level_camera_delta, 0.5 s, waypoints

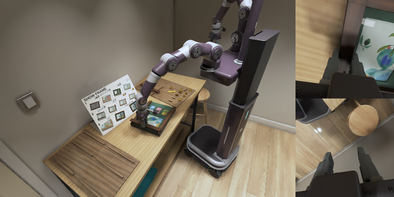R 560 552 1469, -1 100 0, -49 -1 87, 50. L -98 805 778, -1 100 0, 49 1 87, 24. Base. Camera 870, -6 60 80, 100 9 0

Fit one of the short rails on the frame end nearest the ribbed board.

R500500500500500500500 L500507500500500500490 B500500500
